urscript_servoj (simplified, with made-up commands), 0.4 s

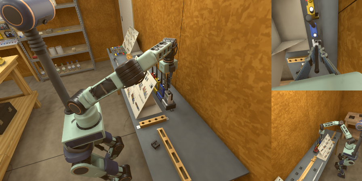R joints -141 -55 -99 85 -55 86 -56, 567 45 1020, 1 0 -100, 99 12 1, 13. Torso joints 330. Base. Camera 183 -639 1590, 19 77 -61, 95 -30 -9
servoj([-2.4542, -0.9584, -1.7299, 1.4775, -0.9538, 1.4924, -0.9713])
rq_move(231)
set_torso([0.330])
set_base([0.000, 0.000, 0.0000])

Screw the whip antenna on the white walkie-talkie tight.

servoj([-2.4913, -0.8395, -1.8842, 1.4840, -0.7984, 1.4117, -0.0932])
rq_move(255)
